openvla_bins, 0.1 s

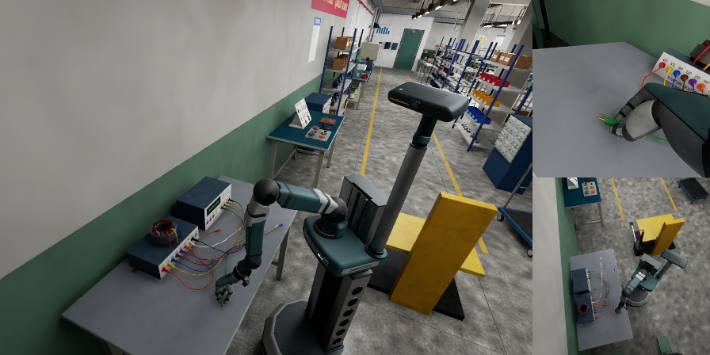R -196 549 1191, -12 98 16, -99 -14 10, 1, tips 15 35 124, 16 57 126, 6 44 73. Base. Camera 1108, 8 -86 -51

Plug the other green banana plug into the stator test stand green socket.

128 124 127 128 128 128 0 128 128 128 128 129 128 128 128 127 128 128 128
